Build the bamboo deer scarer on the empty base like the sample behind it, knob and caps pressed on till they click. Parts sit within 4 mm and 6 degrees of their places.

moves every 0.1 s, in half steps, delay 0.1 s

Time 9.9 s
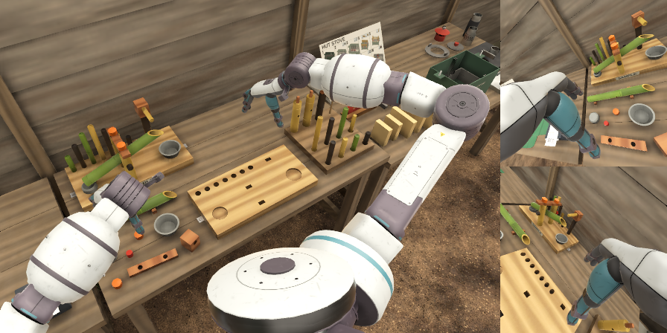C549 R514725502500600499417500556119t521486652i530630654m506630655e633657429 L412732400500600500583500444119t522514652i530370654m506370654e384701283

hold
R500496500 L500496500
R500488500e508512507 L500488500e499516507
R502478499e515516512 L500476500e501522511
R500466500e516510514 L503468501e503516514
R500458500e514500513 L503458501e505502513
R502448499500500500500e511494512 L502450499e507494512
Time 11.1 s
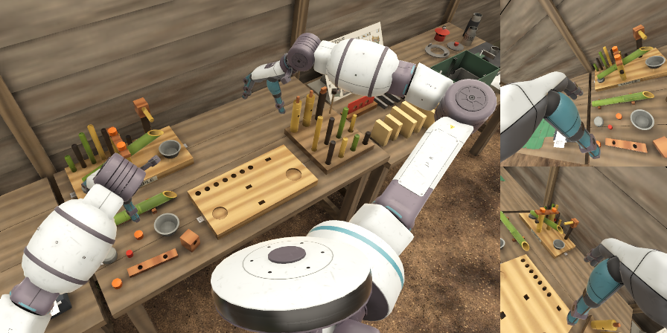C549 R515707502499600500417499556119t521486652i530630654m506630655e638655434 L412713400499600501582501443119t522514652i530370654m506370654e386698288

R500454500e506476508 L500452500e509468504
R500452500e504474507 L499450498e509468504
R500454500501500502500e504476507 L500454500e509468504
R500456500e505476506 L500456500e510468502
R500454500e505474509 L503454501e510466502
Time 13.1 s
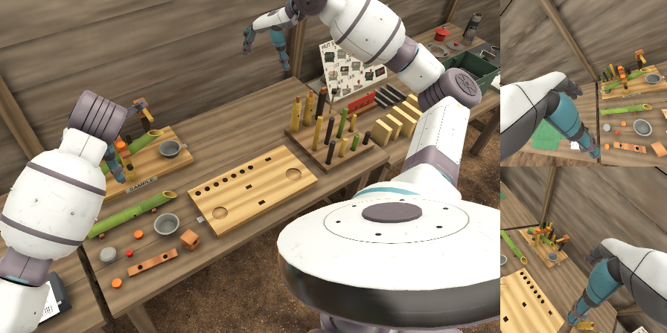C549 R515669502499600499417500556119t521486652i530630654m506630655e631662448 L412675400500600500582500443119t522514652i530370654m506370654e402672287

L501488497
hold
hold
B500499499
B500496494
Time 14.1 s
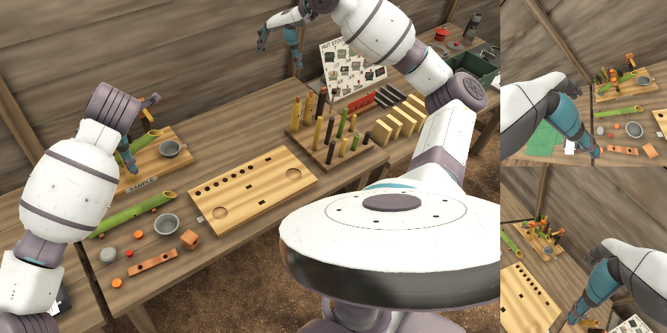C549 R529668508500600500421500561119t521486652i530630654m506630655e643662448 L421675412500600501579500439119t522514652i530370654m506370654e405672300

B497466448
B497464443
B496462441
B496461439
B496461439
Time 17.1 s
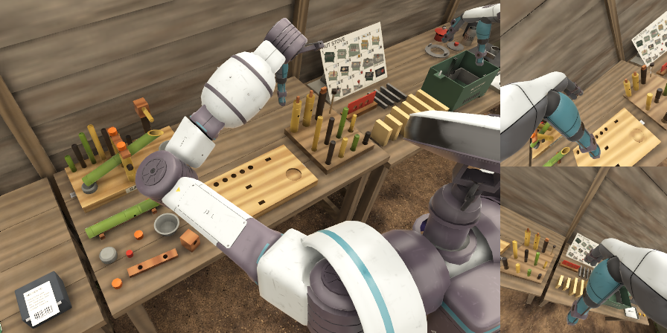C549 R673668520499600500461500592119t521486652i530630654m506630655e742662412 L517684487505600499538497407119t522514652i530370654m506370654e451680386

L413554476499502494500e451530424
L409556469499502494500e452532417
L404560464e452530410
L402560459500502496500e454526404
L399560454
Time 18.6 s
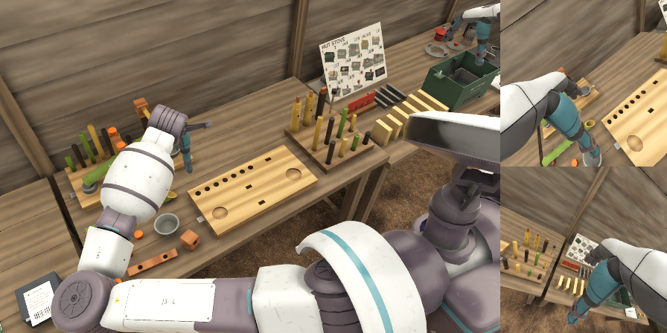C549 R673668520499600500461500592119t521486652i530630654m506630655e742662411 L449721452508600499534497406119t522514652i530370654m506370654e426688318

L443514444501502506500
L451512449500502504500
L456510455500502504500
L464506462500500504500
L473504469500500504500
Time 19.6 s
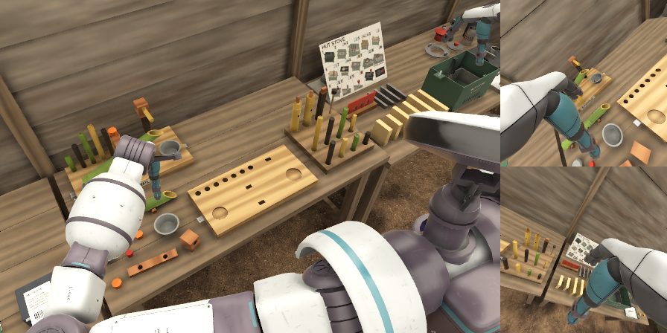C549 R673668520500600500461500592119t521486652i530630654m506630655e742662412 L430725433500600500531500405119t522514652i530370654m506370654e424678294

hold
R491518500t500502501i500498501m500498500
R480540501t500505501i500495501m500494500
R463568503500498500500t500508501i500492501m500491500
R449584506t500510501i500491500m500490500
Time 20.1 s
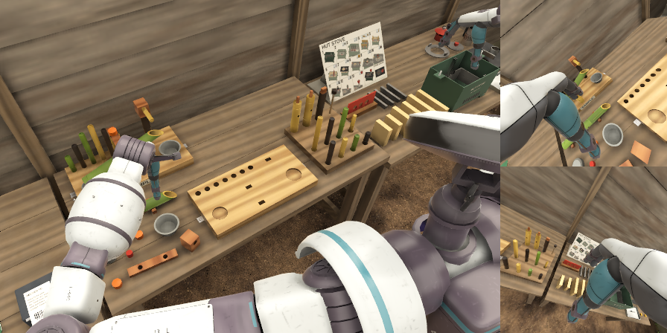C549 R671673520500600500461500592116t522490653i530625655m506626654e743662411 L430725433500600500531500405119t522514652i530370654m506370654e424678294

R439598509500496500500t500510500i500490500m500490500 L500502500
R437600508500496500500t500511500i500490500m500489500
R436600507500496500500t500511500i500490500m500489500
R437602504500496500500t500511500i500489500m500489500
R437602506501494502500t500511500i500489500m500489500
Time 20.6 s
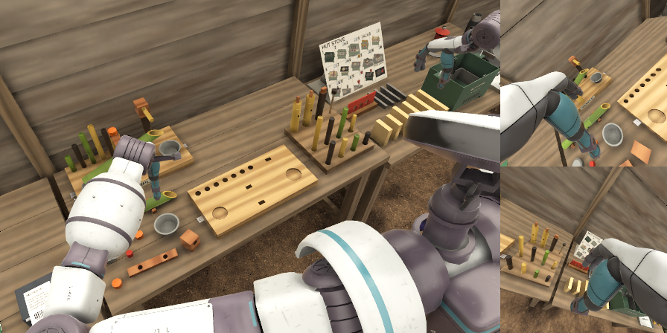C549 R655698522500600499458501591083t522507653i530609655m506610654e739675415 L430725433500600500531500405119t522514652i530370654m506370654e424678294

R436600507501492502500t500510500i500489500m500489500
R434600508500492500500t500510500i500489500m500489500
R433600506502492499500t500509500i500489500m500489500
R433600506502492499500t500509500i500489500m500489500
R436600507500492500500t500509500i500494500m500495500
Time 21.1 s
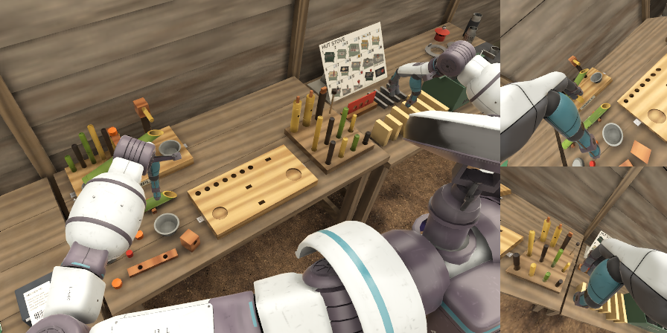C549 R637726524500600500452500588047t522523653i530590655m506590655e728696421 L430725433500600500531500405119t522514652i530370654m506370654e424678294

R436600507500492500500t500503500i500496500m500495500
R437602506501492502500t500503500
R437602506503492501500i500497500m500499500
R440602507502494499500t501510498i500492498m500497499
R440598507502496499500t500502500i500500499m500499500
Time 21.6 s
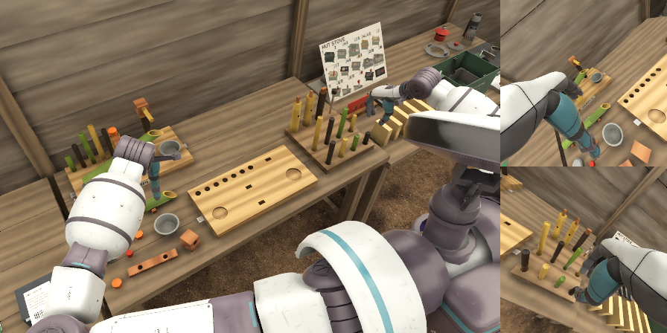C549 R621751525500600500446500584035t522530653i530583654m506586654e716712424 L430725433500600500531500405119t522514652i530370654m506370654e424678294

R445592507500496500500i500502500m499500500
R460574505m500501501
R479554502m500501500
R494546501503500501500
R499546498
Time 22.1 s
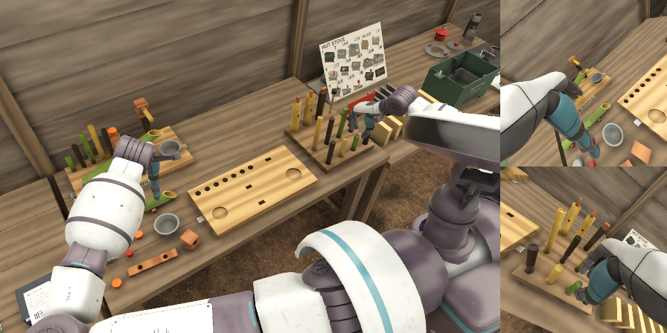C549 R613768527500600499444501583035t522530653i530585654m506586655e708721425 L430725433500600500531500405119t522514652i530370654m506370654e424678294

R500546500
R500542500
R500528500
hold
hold
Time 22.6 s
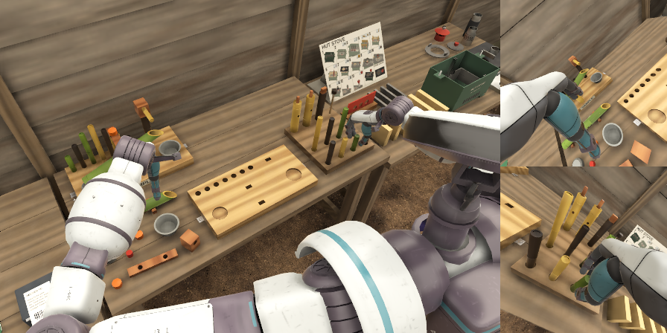C549 R613777526500600500444500583035t522530653i530585654m506586654e707725422 L430725433500600500531500405119t522514652i530370654m506370654e424678294

hold
L500500500
hold
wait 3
R498498501
hold
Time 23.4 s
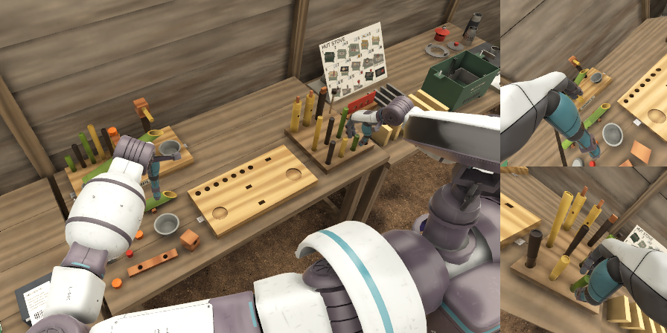C549 R613777526500600500444500583035t522530653i530585654m506586654e707725422 L430725433500600500531500405119t522514652i530370654m506370654e424678294

hold
hold
R501500502
R500500504498500501500
R500500504
hold
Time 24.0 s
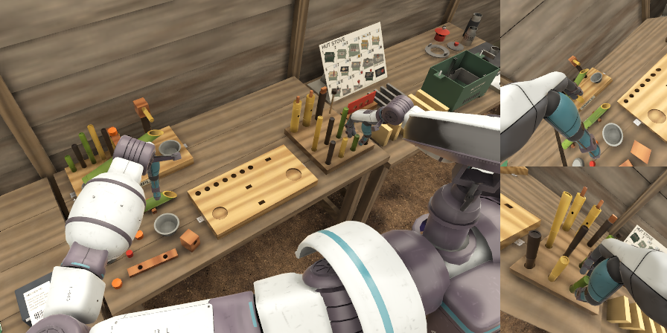C549 R612777527499600500444500583035t522530653i530585654m506586654e707725423 L430725433500600500531500405119t522514652i530370654m506370654e424678294

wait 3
Rt500504500i500497500m500497500 Lt500497501i500503501m500503500
Rt500506500i500496500m500495500 Lt500494501i500507501m500507500
Ri500496500 Lt500490501i500510501m500510500
Rt500505500i500496500m500495500 Lt500496501i500502500m500502500
Rt500504500i500496500m500495500 Lt500492502i500504501m500503501
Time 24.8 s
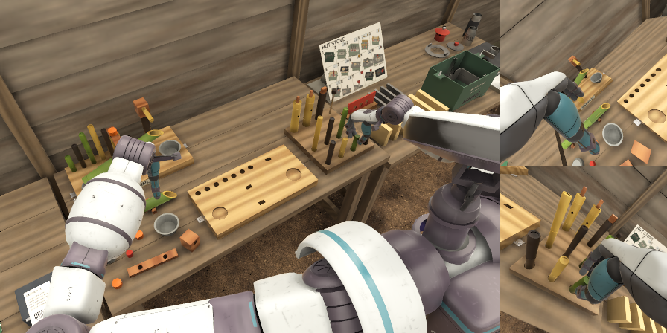C549 R612777527499600500444500583027t522535653i530582654m506582654e707725423 L430725433500600500531500405109t522507653i530378655m506376654e424678294

Rt500504500i500496500m500495500 Lt500498500i500501500m500502500
Rt500505500i500495500m500495500 Lt500497500m500502500
Rt499505500i500495500m500495500 Lt500494501i500504501m500503500
Rt499500500i500495500m500495500 Lt499503499i500499499m500501500
Rt500504498i500499499m500499499 Lt500501500i500499500
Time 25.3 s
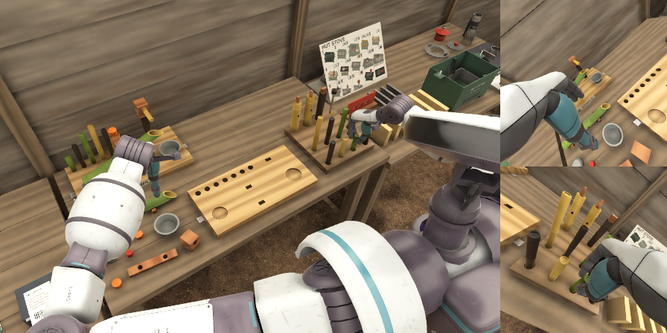C549 R612777527499600500444500583015t522540654i530575655m506574655e707725423 L430725433500600500531500405098t522500655i530382656m506380655e424678294

Rt501510496i500496498m500499498 Lt500496500i500502500m500502500
Rt502517495i500494497m500498498 Lt500502500i500500499m500500499
R500490500i500491497m500496498 L500508500t500500499i500501500m500501500
R500470500m500495498 L500524500t500495500i500504500m500503500
R500454500t500508498i500494498m501496499 L502550499t500502499i500499500m500499500
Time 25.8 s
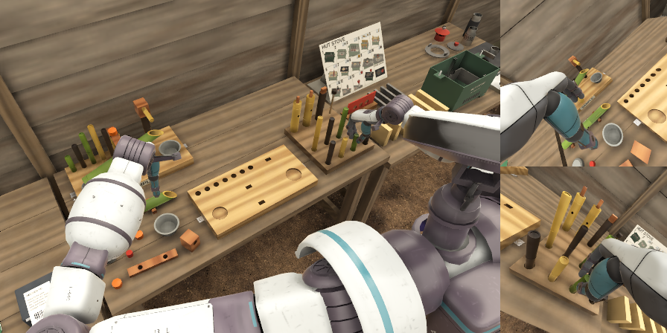C549 R612776527499600500444500583011t522543652i530575654m505575654e707724423 L430726433500600500531500405099t521501654i530382655m506381654e424678294

R500452500 L502574499
R498448501 L501592497m500498500
R496434500 L502602499
R485414501 L502604499
R472400499 L502606499502500499500
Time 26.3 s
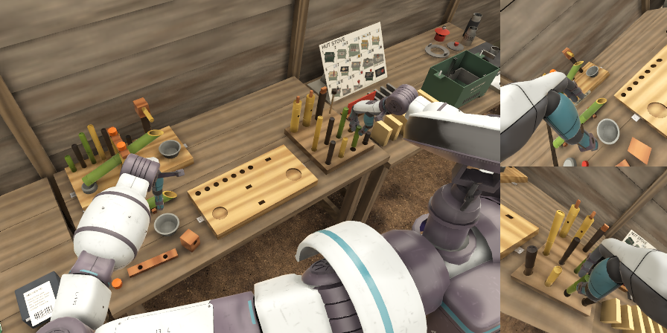C549 R612761527499600500444500583012t522543653i531575654m506575654e708719426 L430746433500600500531500405101t521503653i530381655m506381654e426685294

R452400494499498498500 L501606497
R427414486499496498500 L501606497
R405442478497494499500 L502602499
R393464468500494500500m500496498e436510538 L502594499503500501500e509534509
R388484459500494500500 L502576499
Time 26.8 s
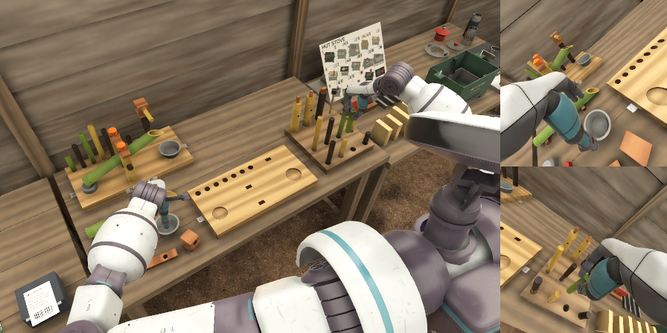C549 R595741524500600499442501581012t522543653i531575654m506575654e696718437 L430772433501600500531500405102t521503653i530381655m506381654e429695296

R390498454500492500500 L500554500
R391506451499492503500t500510497i499493498m500495498 L500530500
R391514451501494502500t500509497i499494498m501496498 L502514499
R391518451501494502500t500508498i499495499
R391518451500494500500
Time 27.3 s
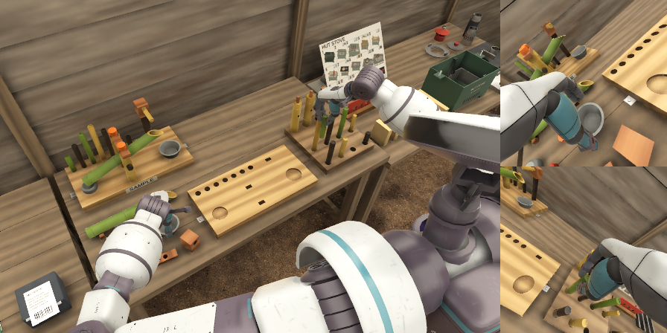C549 R568741513499600500437500578012t522543653i530575654m506575654e678725442 L431783433501600501531501405102t521503653i530381655m506381654e430698297

R392522453500494500500t500510497i499494498
R390522454501494502500t500508498m500496499
R391522456501494502500
R391522456500494500500e417516505 L500500500
R390522454500494500500e416514504
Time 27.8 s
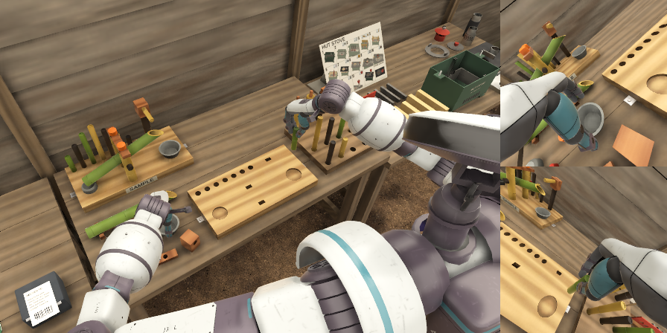C549 R543746502499600500434500575012t522542653i530575654m506574654e662731443 L431783433500600501531501405102t521503653i530381655m506381654e430698297

R390522454500494500500e414514500
R392524453501496502500i500495499e411516495
R393522455501496502500
R392524453501494502500t500510497i500494498
R391524456t500512497i500493498m501495498
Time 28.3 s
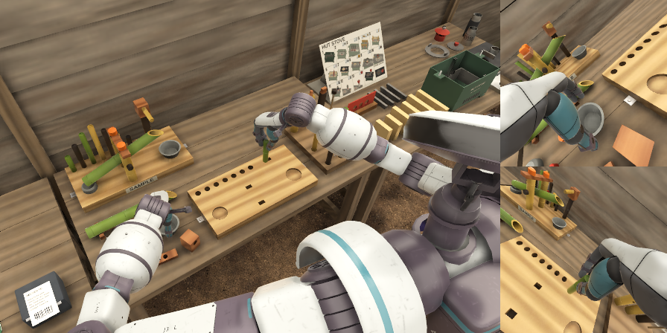C549 R515751491499600499431500572012t522542653i530575654m506574654e639734443 L431783433500600501531501405102t521503653i530381655m506381654e430698297

R391524456500496500500t500513496i499492498
R391524456500496500500
R393524455501494502500i499492497e412498483
R392526453e414494482
R393524455501496502500
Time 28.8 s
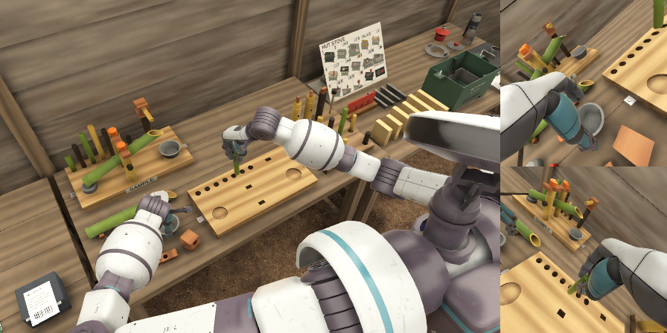C549 R485758478500600499427500569011t522543653i530574654m506574654e611735439 L431783433500600501531501405102t521503653i530381655m506381654e430698297

R391520456501496502500
R394520457501496502500
R402522459501496502500e422474485
R424524468e447460507
R452524482e474458523
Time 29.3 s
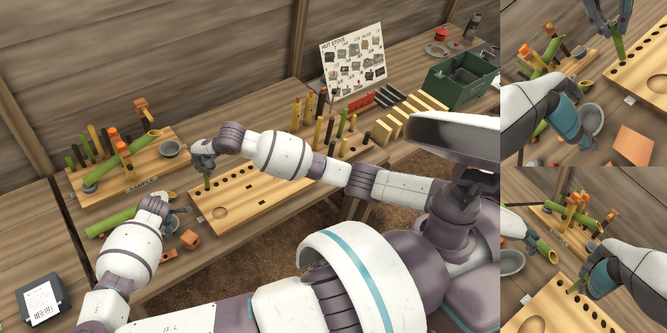C549 R460763468500600499425501566011t522543653i530574654m506574654e593731434 L431783433500600501531501405102t521503653i530381655m506381654e430698297

R480522492e491474518
R496514500
R501502502t500510497i500494498m500495498
Rt500508497i500495498m500496498
R500500500500500500500
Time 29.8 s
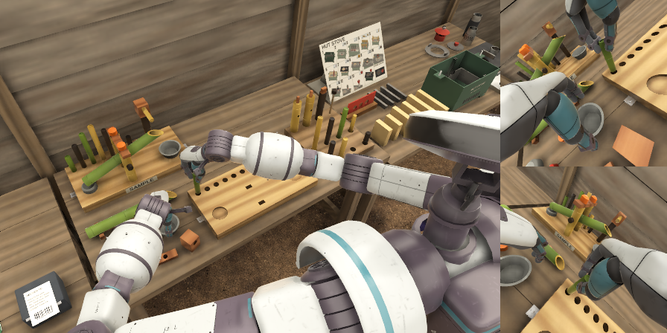C549 R454767466499600500425500566011t522543653i530574654m506574654e589725437 L431782433500600501531501405102t521503653i530381655m506381654e430698297

R500500500
hold
hold
R501506497
R500510496
